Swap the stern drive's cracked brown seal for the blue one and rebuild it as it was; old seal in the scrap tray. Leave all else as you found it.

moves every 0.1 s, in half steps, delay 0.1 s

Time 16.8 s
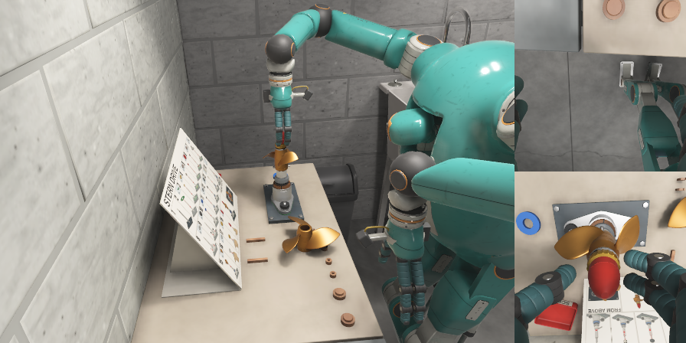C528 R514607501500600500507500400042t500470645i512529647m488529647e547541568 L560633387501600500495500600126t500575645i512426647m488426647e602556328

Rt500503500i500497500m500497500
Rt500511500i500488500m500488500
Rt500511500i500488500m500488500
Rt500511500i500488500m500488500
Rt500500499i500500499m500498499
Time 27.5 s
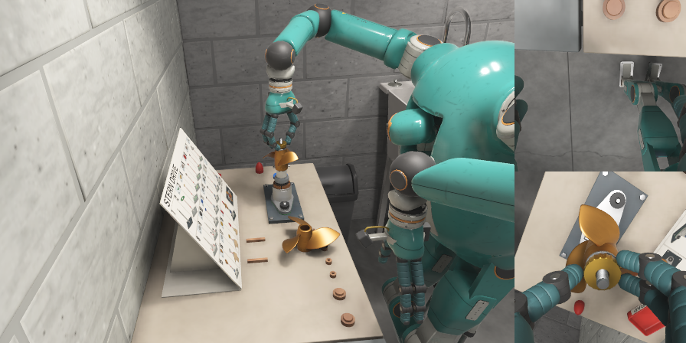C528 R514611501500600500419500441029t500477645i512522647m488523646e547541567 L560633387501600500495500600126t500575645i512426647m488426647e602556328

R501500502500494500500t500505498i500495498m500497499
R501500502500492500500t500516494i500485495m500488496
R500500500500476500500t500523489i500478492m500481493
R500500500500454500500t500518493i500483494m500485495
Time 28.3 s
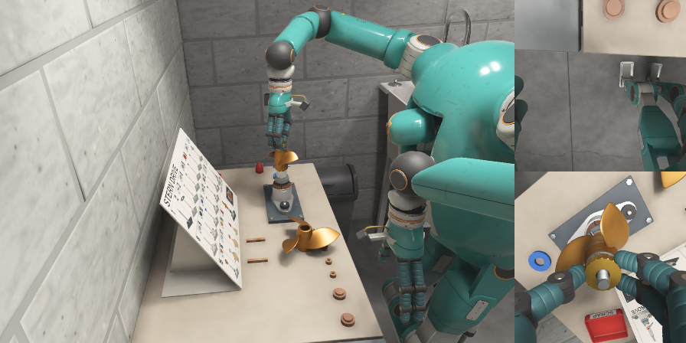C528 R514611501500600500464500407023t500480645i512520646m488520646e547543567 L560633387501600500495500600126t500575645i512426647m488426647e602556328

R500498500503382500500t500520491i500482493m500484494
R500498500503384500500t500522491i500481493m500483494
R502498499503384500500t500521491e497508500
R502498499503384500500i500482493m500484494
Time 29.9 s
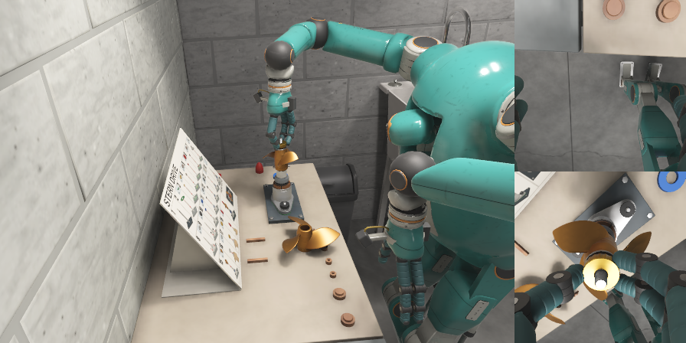C528 R513611500500600500557500582023t500479645i512519646m488519646e545550568 L560633387501600500495500600126t500575645i512426647m488426647e602556328

R503498500500504500500t500512496i500491497m500493498
R503498500500510500500t500501500i500499500m500499500
R503498500500526500500t500499500i500501500m500501500e502490499
R503500500500548500500t500498500i500503500m500503500
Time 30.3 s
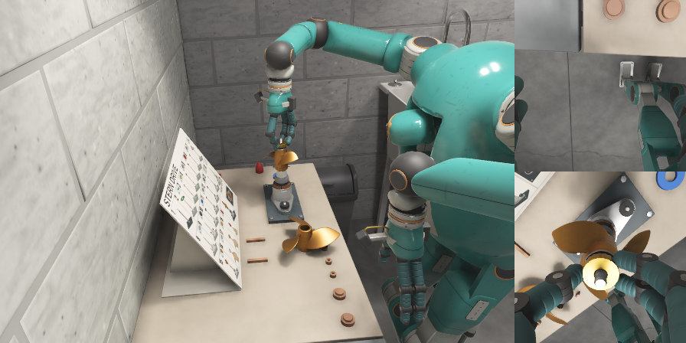C528 R513611500500600500561500580025t500477646i512519647m488520646e545550568 L560633387501600500495500600126t500575645i512426647m488426647e602556328

R500500500500580500500t500497500i500504500m500504500
R498500501499606498500t500497499i500504500m500504500
R498500501497618500500e503488500
R500500503497622500500i500503500m500502500
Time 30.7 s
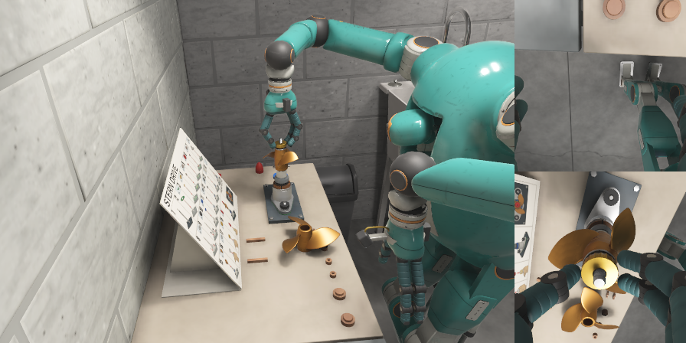C528 R513611500500600500596500529032t500474645i512523647m488523646e545549568 L560633387501600500495500600126t500575645i512426647m488426647e602556328

R501498502499620498500t500499500m500502500
R501498502499620498500i500502500e503488498
R500500500500620500500
R500500500498622501500m500501501
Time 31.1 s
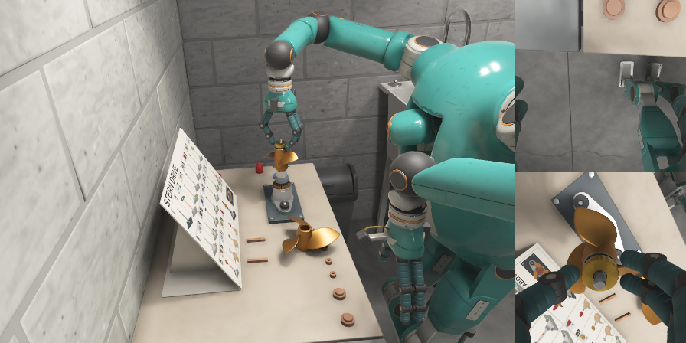C528 R513610501500600500583500444036t500473645i512526647m488525646e546546568 L560633387501600500495500600126t500575645i512426647m488426647e602556328

R501502502497620500500e502488499
R501498502499620498500m500501500
R501498502499620498500
R502498499500620500500e503488498
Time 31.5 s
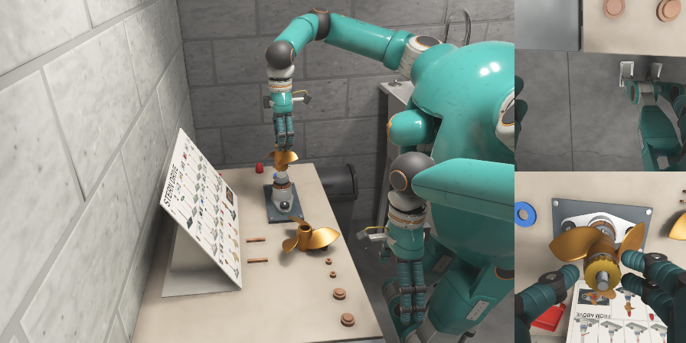C528 R514610501500600500509500400036t500473645i512526647m488526647e546544568 L560633387501600500495500600126t500575645i512426647m488426647e602556328

R502500499497620500500
R502500499497620500500e503486498
R500502500499622498500
R500500500500620500500
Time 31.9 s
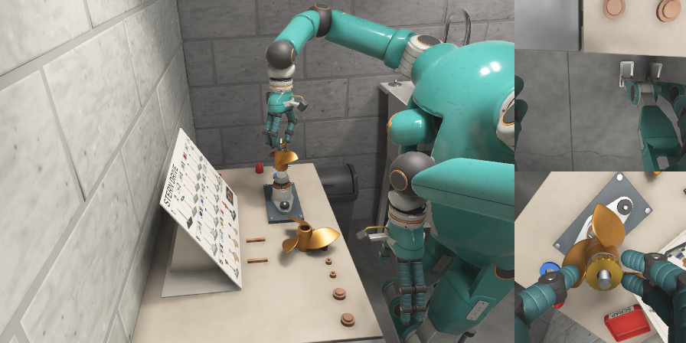C528 R514611501500600500429500430037t500473645i512526647m488527646e547541567 L560633387501600500495500600126t500575645i512426647m488426647e602556328

R502498499498620501500e504484495
R502500499497622500500
R500500497497622500500
R499502498499620498500e500488493
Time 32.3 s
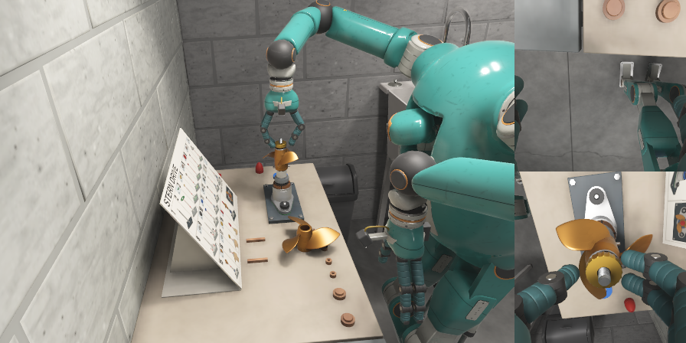C528 R514610501500600500401500511037t500473645i512526647m488527646e547539566 L560633387501600500495500600126t500575645i512426647m488426647e602556328

R499498498499620498500
R499498498497620500500
R499500498498620501500e504484495
R500500500500618500500
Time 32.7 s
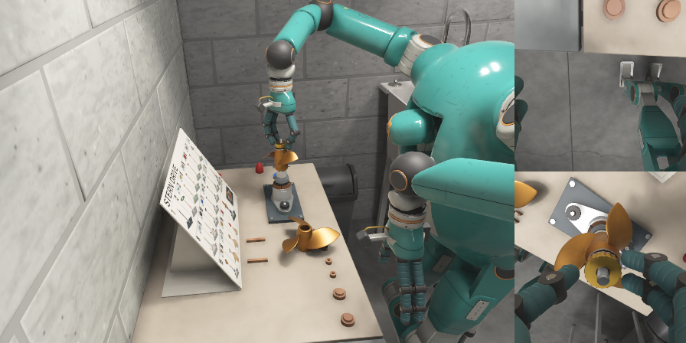C528 R514610500500600500445500584037t500473645i512526647m488527646e547536565 L560633387501600500495500600126t500575645i512426647m488426647e602556328

R499500498499598498500
R497500500499574498500e502488496
R498500501500542500500
hold
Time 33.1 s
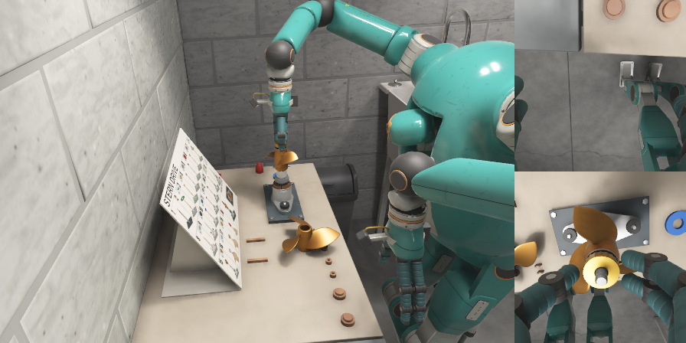C528 R513610500500600500507500600037t500473645i512526647m488527646e548534564 L560633387501600500495500600126t500575645i512426647m488426647e602556328

hold
hold
R500500500500498500500t500503500i500496500m500496500
R500500500500496500500i500495500
R500500500500494500500t500504500i500495500m500496500
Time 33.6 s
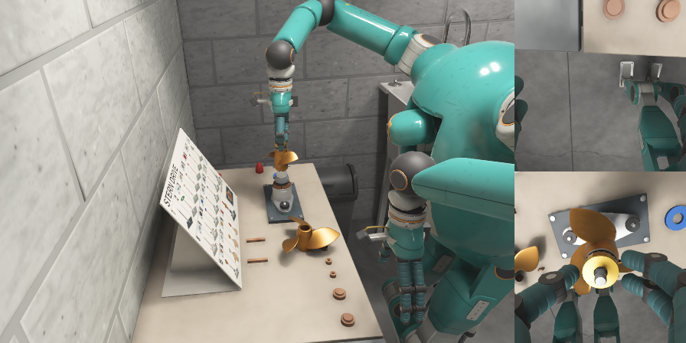C528 R514610500500600500509500600035t500473645i512526647m488526646e548533564 L560633387501600500495500600126t500575645i512426647m488426647e602556328

R500500500500490500500t500504501i500495500m500496500
R502500499500474500500t500504501i500496500m500496500
R502500499500452500500t500499500i500499500m500499500
R502500499500422500500t500506498i500494498m500496499
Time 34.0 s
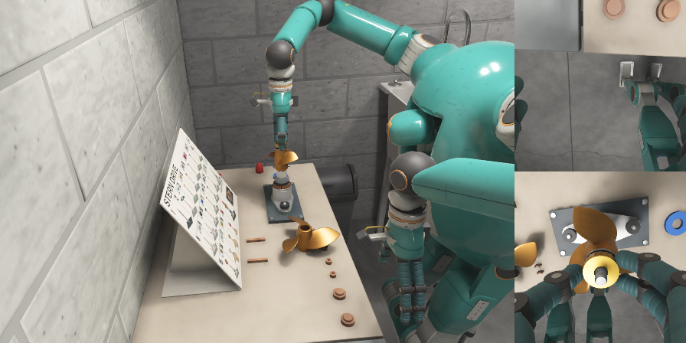C528 R514610500500600500499500600027t500477646i512521647m488521646e548533564 L560633387501600500495500600126t500575645i512426647m488426647e602556328

R500500500501396502500t500513495i500488496m500491497e498512504
R500500500501384502500t500518492i500484494m500487495
R502500499501380502500t500518492i500483494m500487495
R500500500502380499500m500487495e498510504
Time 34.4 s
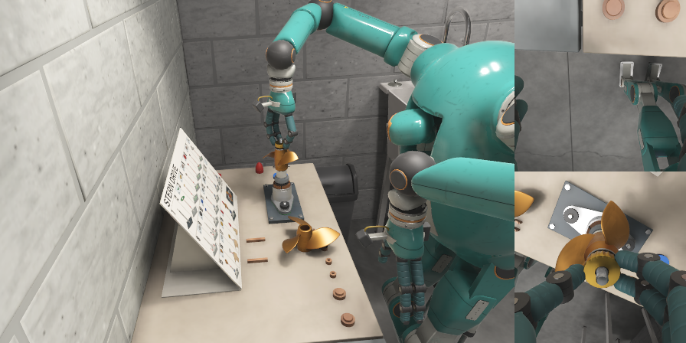C528 R514610500500600500436500576023t500480645i512521647m488519646e548536565 L560633387501600500495500600126t500575645i512426647m488426647e602556328

R500498500502380499500i500482493
R502498499501380502500
R502498499501380502500
R502498499503380500500e498508501
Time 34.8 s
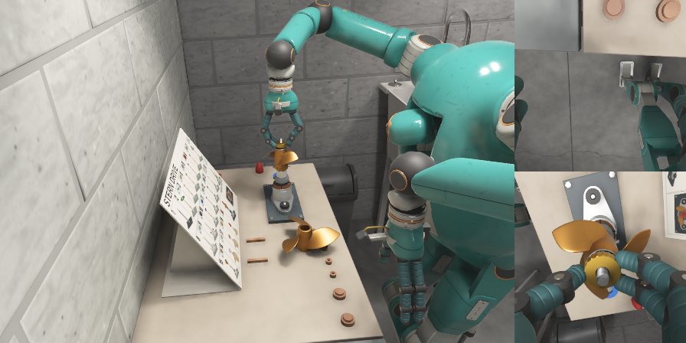C528 R514610501500600500400500499022t500480644i512520646m488519645e547539567 L560633387501600500495500600126t500575645i512426647m488426647e602556328

R502498499502380499500
R502498499502380499500
R503500498502380499500e497510502
R503498498501380502500
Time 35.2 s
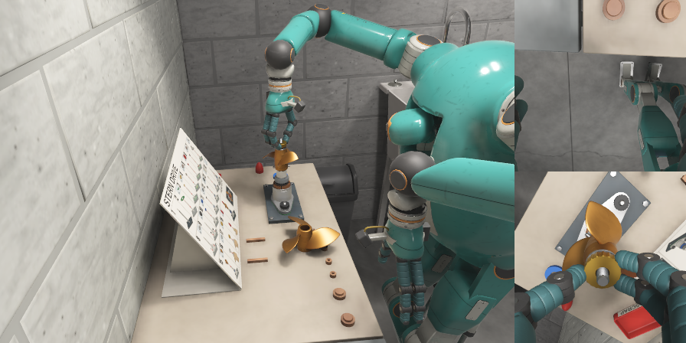C528 R513610501500600500437500422022t500480644i512520646m488519645e547542567 L560633387501600500495500600126t500575645i512426647m488426647e602556328

R503498498501380502500
R504498499503380500500e498510501
R504500499502380499500
R504500499502380499500
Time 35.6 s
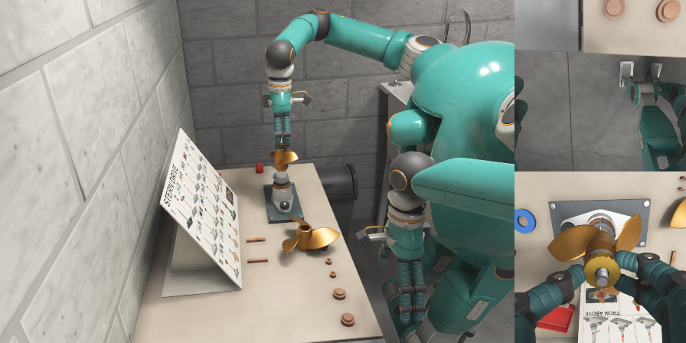C528 R513610501499600500508500400022t500480644i512520646m488519645e546544568 L560633387501600500495500600126t500575645i512426647m488426647e602556328

R504500499503380500500e497506500
R504498499503380500500i500484495
R503498500503380500500
R503500500503380500500e498508501
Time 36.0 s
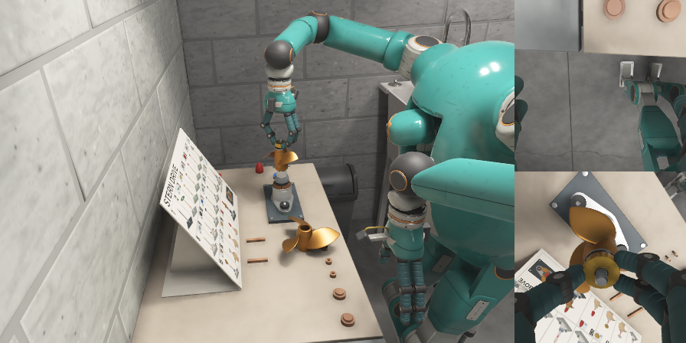C528 R513610500500600500588500452022t500479644i512520646m488518645e545546568 L560633387501600500495500600126t500575645i512426647m488426647e602556328

R504500502503380500500
R503500500503382500500
R501500502501386502500e501506502
R501500502500402500500
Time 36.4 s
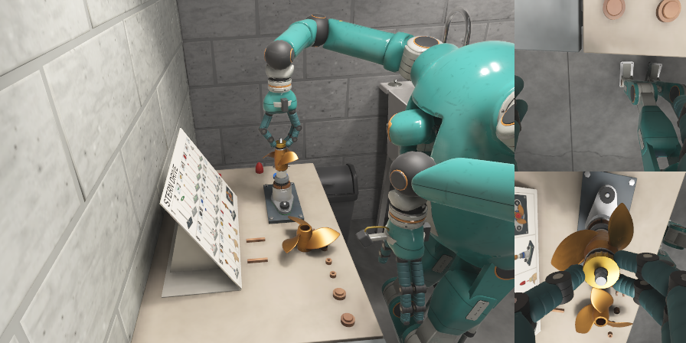C528 R513610500500600500593500537022t500479644i512520646m488518645e545549567 L560633387501600500495500600126t500575645i512426647m488426647e602556328

R501500502501426502500
R501500502501460502500
R501500502500486500500t500513496i500488496m500493498
Rt500512496i500489496m500494498
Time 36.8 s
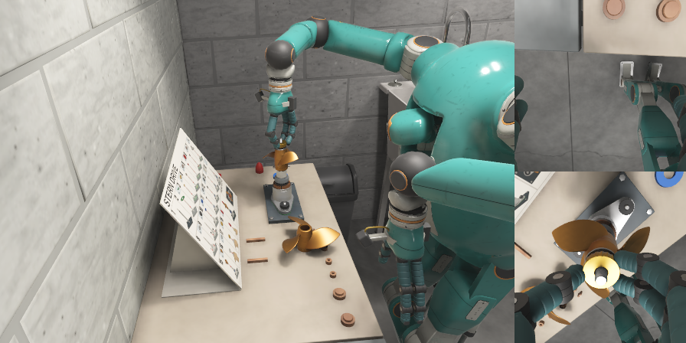C528 R513610500500600500560500580022t500479644i512520646m488518645e545550568 L560633387501600500495500600126t500575645i512426647m488426647e602556328

R500500500500500500500
Rt500510497i500492498m500495499
R500500500500502500500t500503499i500497499m500498499
R498500501500508500500t500499500i500501500m500501500
R498500501500526500500t500498500i500502500m500502500
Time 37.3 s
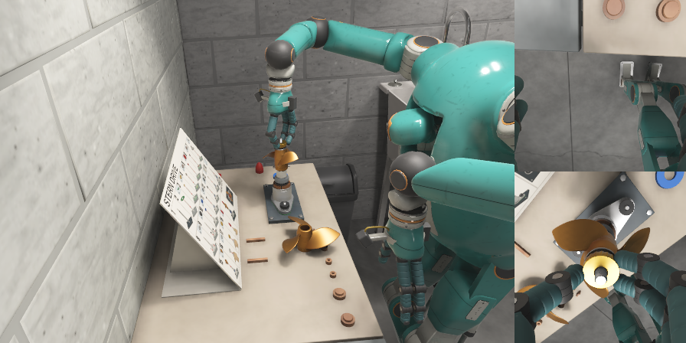C528 R513610500500600500560500580024t500478645i512520646m488519645e545550568 L560633387501600500495500600126t500575645i512426647m488426647e602556328

R498500501500548500500t500497500i500503500m500503500
R498500501497578500500t500497500i500503500m500503500e503490500
R500500500497604500500i500503500
R501498502499616498500i500503500m500503500
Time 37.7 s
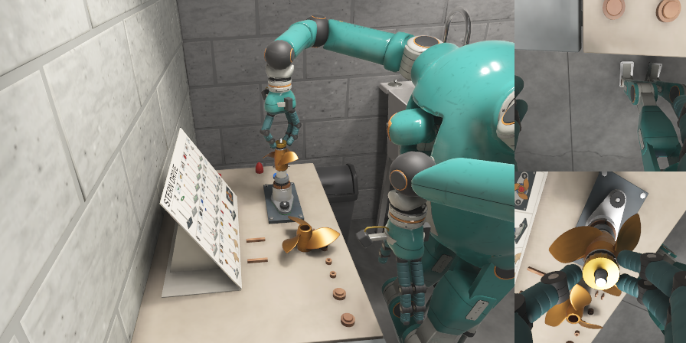C528 R513610500500600500589500546031t500475645i512523647m488522646e545549568 L560633387501600500495500600126t500575645i512426647m488426647e602556328

R501500502499620498500t500499500m500503501e502490499
R498500501500620500500t500499500i500502500m500503501
R501500502500620500500
R501500502497620500500m500502500e503488500
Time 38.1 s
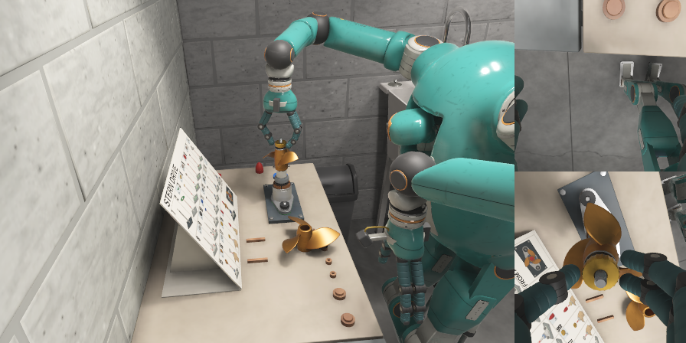C528 R513610501500600500596500472035t500474645i512526647m488525646e545547568 L560633387501600500495500600126t500575645i512426647m488426647e602556328

R501500502497620500500
R500500500499620498500m500501500
R502498499499620498500e503486498
R503500500499620498500t500499500
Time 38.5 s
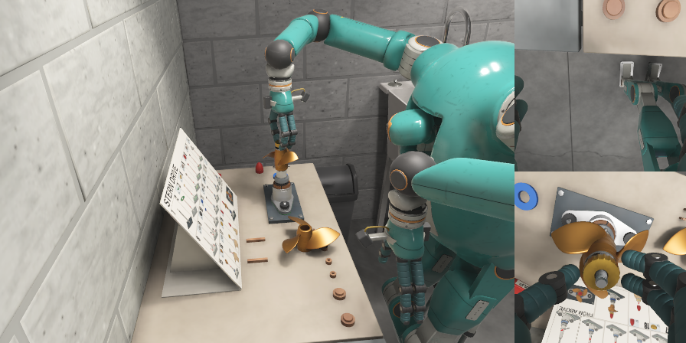C528 R513610501500600500529500404036t500473645i512526647m488526646e546545568 L560633387501600500495500600126t500575645i512426647m488426647e602556328

R503500500498620501500
R501502502500620500500e503490500
R500500500499620498500
R500500497497618500500e502484496
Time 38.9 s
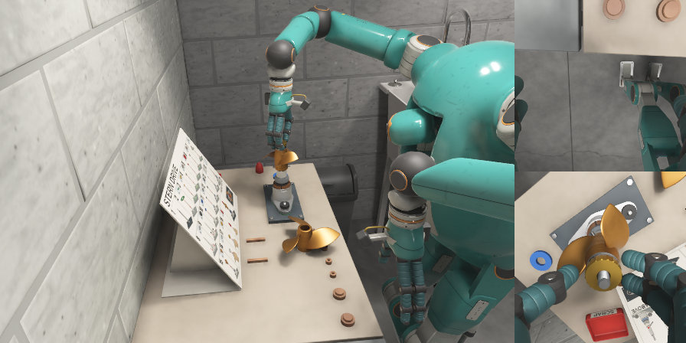C528 R514610501500600501444501417037t500472645i512526647m488526646e547542567 L560633387501600500495500600126t500575645i512426647m488426647e602556328

R500500497498620501500
R502498499499620498500
R502498499497618500500e504486495
R499500498497618500500
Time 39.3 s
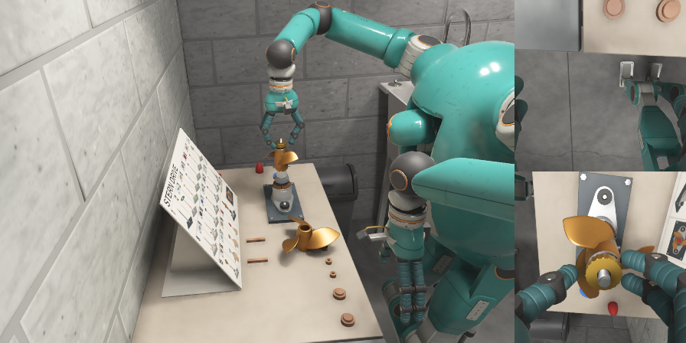C528 R514610500500600500401500490037t500472645i512526647m488526646e547540566 L560633387501600500495500600126t500575645i512426647m488426647e602556328

R499500498498620501500
R499504498499620498500e500488493
R499500498499620498500
R500498500499620498500
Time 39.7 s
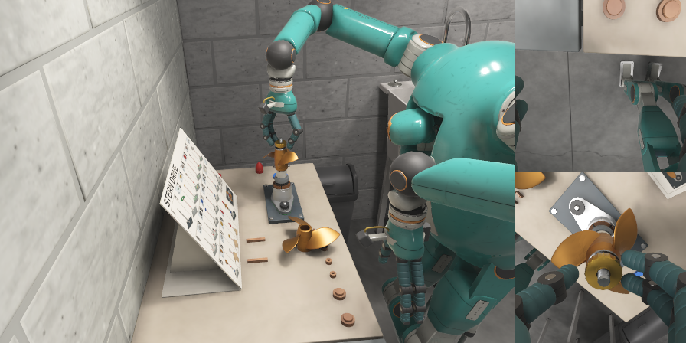C528 R514610500500600500428500570037t500472645i512526647m488526646e547537565 L560633387501600500495500600126t500575645i512426647m488426647e602556328

R500498500500616500500e504484495
R497500500498598501500
R499500498498574501500
R500500500499542498500
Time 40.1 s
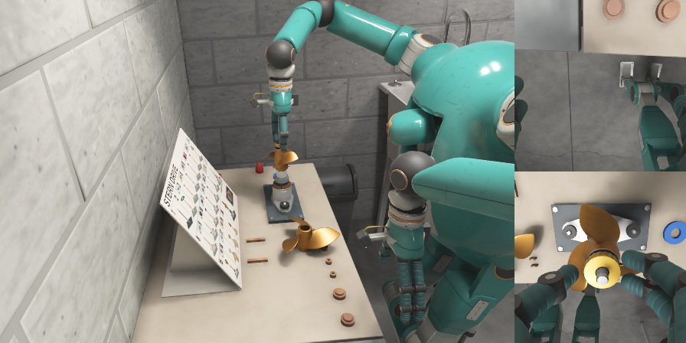C528 R514610500500600500497500600037t500472645i512526647m488526646e548534564 L560633387501600500495500600126t500575645i512426647m488426647e602556328

hold
R500500500500502500500
hold
hold
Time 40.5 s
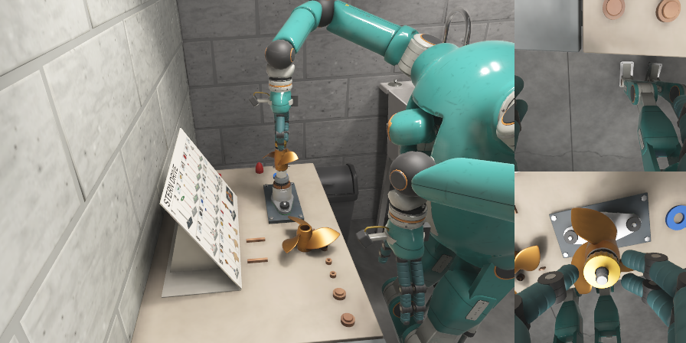C528 R514610500500600500510500600037t500472645i512526647m488526646e548534564 L560633387501600500495500600126t500575645i512426647m488426647e602556328

R500500500500496500500t500503500i500496500m500496500
R500500500500494500500t500504500i500495500
R500500500500494500500i500495500m500495500
R500500500500492500500t500504500i500495500m500496500
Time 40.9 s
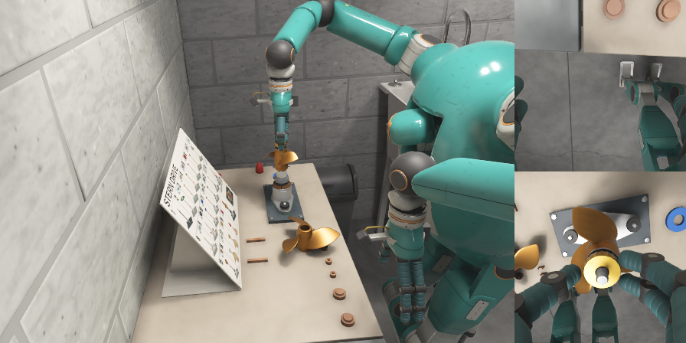C528 R514610500500600500507500600031t500475645i512523647m488523646e548534564 L560633387501600500495500600126t500575645i512426647m488426647e602556328

R500500500500474500500t500504500i500499500m500496500
R500500500500452500500e500500500
R500500500501422502500i500496499
R500500500501396502500t500509497i500489497m500493498
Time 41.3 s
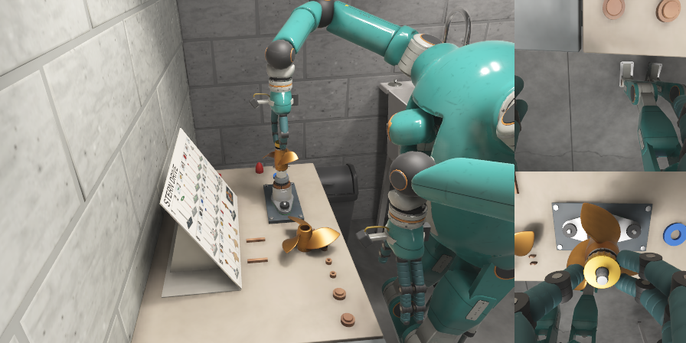C528 R514610500500600500481500598026t500478645i512522647m488520647e548534564 L560633387501600500495500600126t500575645i512426647m488426647e602556328

R501500502503384500500t500514495i500486496m500489496
R500500500503380500500t500514495m500488496e498510504
R500500500500382500500t500515494i500486495m500488496
R500500500500382500500t500517493i500484494m500486495
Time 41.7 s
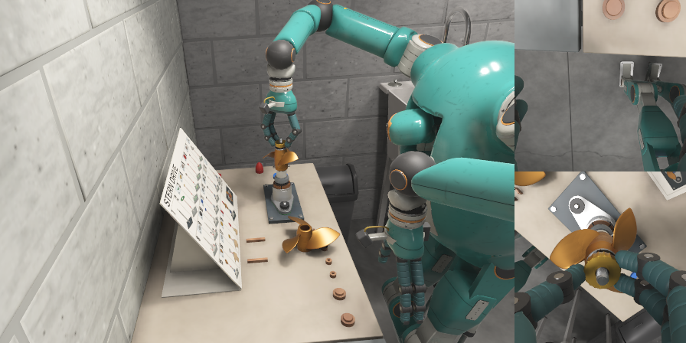C528 R514610500500600501414500550023t500480645i512521647m488519646e547537565 L560633387501600500495500600126t500575645i512426647m488426647e602556328

R500500500501382502500t500518493i500483494e498512504
R500500500503380500500
R502498499503380500500
R502500499500380500500e499512506
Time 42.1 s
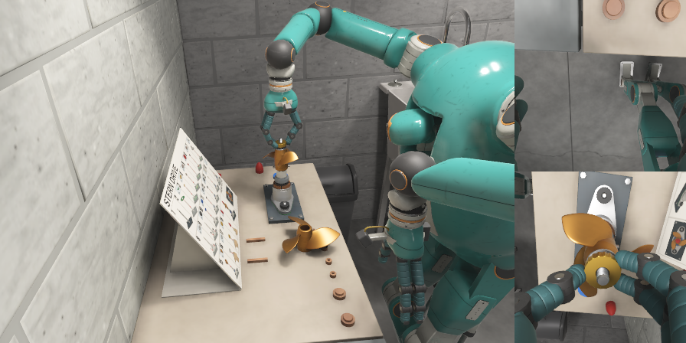C528 R514610501500600501406500466022t500480645i512520647m488519646e547540567 L560633387501600500495500600126t500575645i512426647m488426647e602556328

R502500499500380500500
R502500499503380500500
R502500499503380500500e497508500
R502500499502380499500
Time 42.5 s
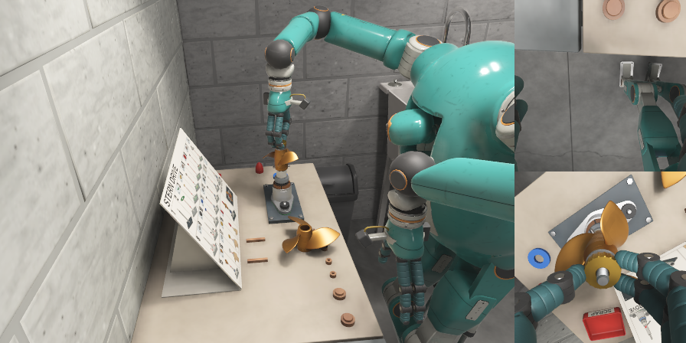C528 R513610501500600500466500406022t500480645i512520646m488519646e546543567 L560633387501600500495500600126t500575645i512426647m488426647e602556328

R502500499502380499500
R503500500503380500500e498510501
R504500499501380502500
R504500499503380500500
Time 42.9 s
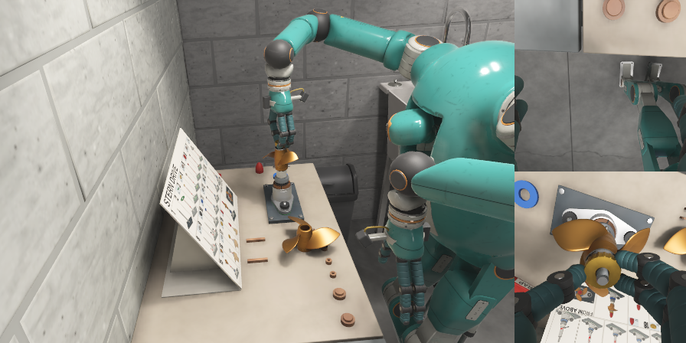C528 R513610501500600500550500413022t500480645i512520646m488519646e546545567 L560633387501600500495500600126t500575645i512426647m488426647e602556328

R503500500503380500500e497508500
R503500500502380499500t500517492i500485494
R503500500502380499500
R503500500503380500500e498508501
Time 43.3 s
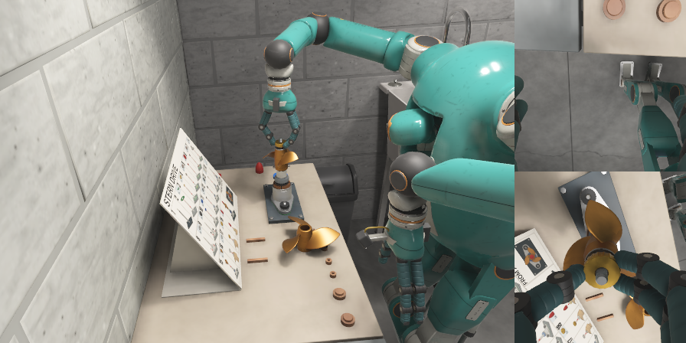C528 R513610500500600500599500484022t500479645i512520646m488518646e545547568 L560633387501600500495500600126t500575645i512426647m488426647e602556328

R501500502501382502500
R501500502501384502500
R501500502501402502500t500519492i500485495e501504502
R501500502501426502500
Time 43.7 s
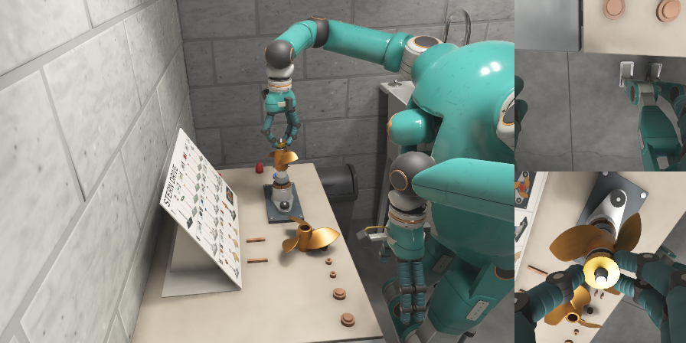C528 R513610500500600500577500563022t500479644i512519646m488518646e545549568 L560633387501600500495500600126t500575645i512426647m488426647e602556328

R501500502500460500500
R500500503500486500500
hold
hold
